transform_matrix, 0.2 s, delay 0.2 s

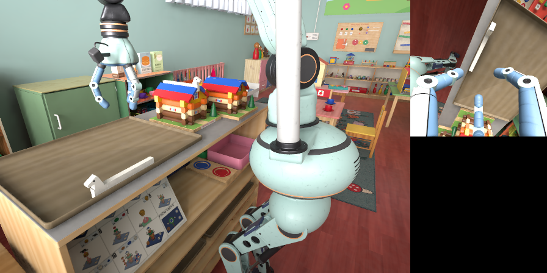R 272 402 1045, 0 2 -100, 100 -6 0, 64, tips 0 -40 146, 35 20 146, -35 20 147. Base. Camera -225 759 1197, 52 -76 -40, -82 -57 1
matrix: 0.056 0.998 -0.003 0.272 0.998 -0.056 0.024 0.402 0.024 -0.005 -1.000 1.045; gripper: 0.064; thumb: 0.000 -0.040 0.146; index: 0.035 0.020 0.146; middle: -0.035 0.020 0.147
base: 0.000 0.000 0.000

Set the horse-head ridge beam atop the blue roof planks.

matrix: -0.013 1.000 0.000 0.267 1.000 0.013 -0.003 0.434 -0.003 0.000 -1.000 0.952; thumb: 0.000 -0.041 0.146
